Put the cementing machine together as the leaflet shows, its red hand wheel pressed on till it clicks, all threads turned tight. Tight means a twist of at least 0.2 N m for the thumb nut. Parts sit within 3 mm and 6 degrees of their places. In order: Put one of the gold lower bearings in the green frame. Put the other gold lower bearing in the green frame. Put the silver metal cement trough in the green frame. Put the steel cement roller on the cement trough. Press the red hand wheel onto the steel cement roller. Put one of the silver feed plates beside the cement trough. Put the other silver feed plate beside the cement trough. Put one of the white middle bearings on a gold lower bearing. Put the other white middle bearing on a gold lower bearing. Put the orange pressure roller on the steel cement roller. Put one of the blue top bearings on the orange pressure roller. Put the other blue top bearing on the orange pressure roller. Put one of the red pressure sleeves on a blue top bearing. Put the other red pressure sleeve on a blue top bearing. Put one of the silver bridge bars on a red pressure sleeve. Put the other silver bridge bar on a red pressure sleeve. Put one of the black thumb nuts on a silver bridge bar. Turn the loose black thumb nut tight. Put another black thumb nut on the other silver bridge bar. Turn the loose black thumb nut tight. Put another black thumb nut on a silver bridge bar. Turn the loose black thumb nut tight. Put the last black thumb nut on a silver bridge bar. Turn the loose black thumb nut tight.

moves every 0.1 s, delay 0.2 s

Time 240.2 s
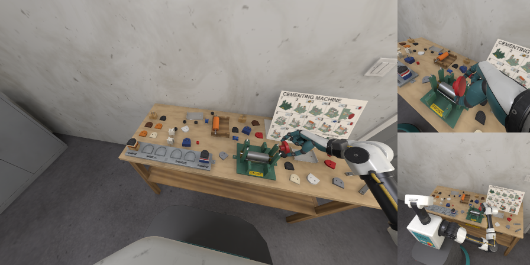C550 R598621332446583512500486599035t516512624i516579626m506545563r490543556l478542551e614596223

R537546504495508514500
R534548504495508513500
R532549504495507513500
R526546503496506511500
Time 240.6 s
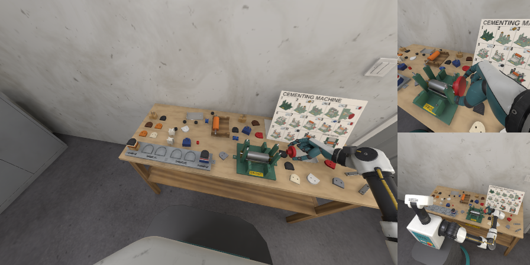C550 R612638334432572514513494599035t516512624i516579626m506545563r490543556l478542551e609602230

R511540503497504508500
R496532503498503503500t500522497
R488523503
R488515501
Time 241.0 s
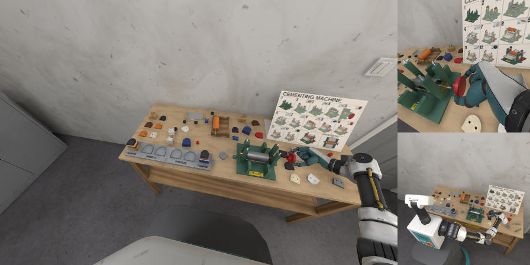C550 R618654335425564515519500598035t516512624i516579626m506545563r490543556l478542551e603607241

R492507500
hold
hold
R499498499500500500500
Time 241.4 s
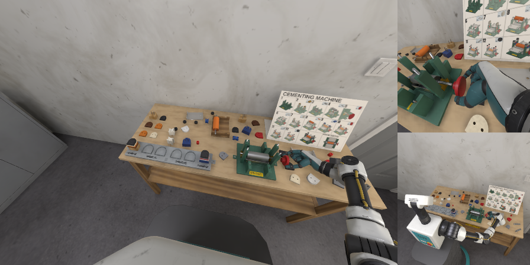C550 R615658336425565515520500598035t515512624i516579626m506545563r490543556l478542551e601609242

hold
hold
Rt502522497
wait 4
R498497499
hold
hold
Rt503522497i501480496
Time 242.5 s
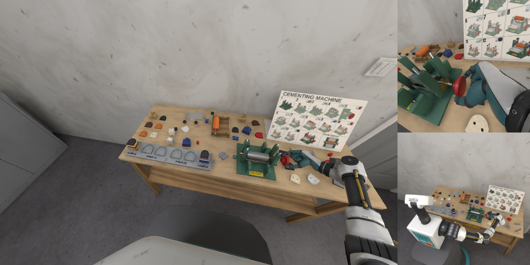C550 R615658336425564515520500598035t515512624i516579626m506545563r490543556l478542551e601609241

hold
hold
R498498500
R496498501500501500500
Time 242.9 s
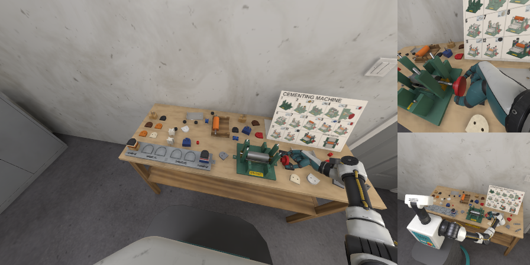C550 R615658336425564515520500598035t516512624i514579625m506545563r490543556l478542551e601609241

R494497502
R493498501500501500500
R493498500
R493498500
